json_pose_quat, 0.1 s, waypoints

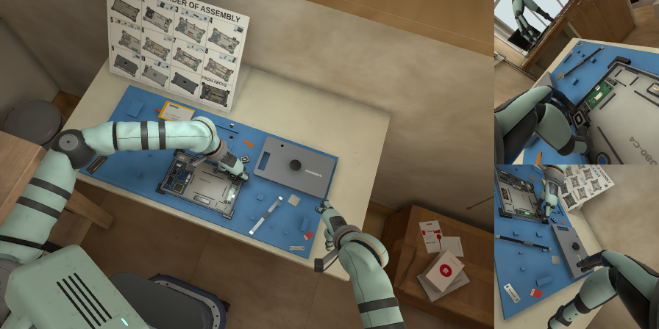R 468 -345 123, 0 0 -100, 87 50 -1, 81, tips 13 -10 103, 18 89 104, 3 90 105. L 543 -72 16, 0 0 -100, 0 100 0, 15, tips 14 -20 90, 14 -58 91, 5 -37 53. Base. Camera 223 -205 996, 35 10 -93, 36 -93 3
{"right": {"position": [0.468, -0.345, 0.123], "rotation": [0.001, -0.500, -0.866, 0.003], "gripper": 0.081, "thumb": [0.013, -0.010, 0.103], "index": [0.018, 0.089, 0.104], "middle": [0.003, 0.090, 0.105]}, "left": {"position": [0.543, -0.072, 0.016], "rotation": [0.000, -0.001, 1.000, -0.001], "gripper": 0.015, "thumb": [0.014, -0.020, 0.090], "index": [0.014, -0.058, 0.091], "middle": [0.005, -0.037, 0.053]}, "base": [0.000, 0.000, 0.000]}

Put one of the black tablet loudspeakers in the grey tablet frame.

{"right": {"position": [0.467, -0.344, 0.123]}, "left": {"position": [0.546, -0.072, 0.027], "rotation": [0.000, -0.006, 1.000, 0.001], "thumb": [0.014, -0.021, 0.090], "index": [0.014, -0.059, 0.091], "middle": [0.005, -0.037, 0.055]}}
